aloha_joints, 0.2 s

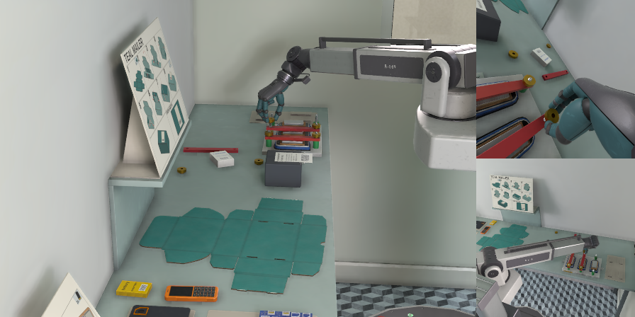R joints 44 81 203 38 -75 -88, 621 -393 85, 2 -2 -100, 81 58 1, 22, tips 15 27 122, 23 64 123, 6 64 122, -8 29 65, -17 31 57. Torso joints 697. Base. Camera 249 2149 941, 17 -91 -37, -98 -19 0
[0.764, 1.405, 0.203, 0.663, -1.306, -1.542, 0.23, 0.015, 0.027, 0.122, 0.023, 0.064, 0.123, 0.006, 0.064, 0.122, -0.008, 0.029, 0.065, -0.017, 0.031, 0.057, 0.697, 0.000, 0.000, 0.000]

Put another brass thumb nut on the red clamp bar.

[0.763, 1.395, 0.204, 0.667, -1.297, -1.548, 0.07, 0.016, 0.045, 0.116, 0.022, 0.055, 0.120, 0.006, 0.055, 0.120, -0.008, 0.028, 0.063, -0.016, 0.030, 0.058, 0.697, 0.000, 0.000, 0.000]
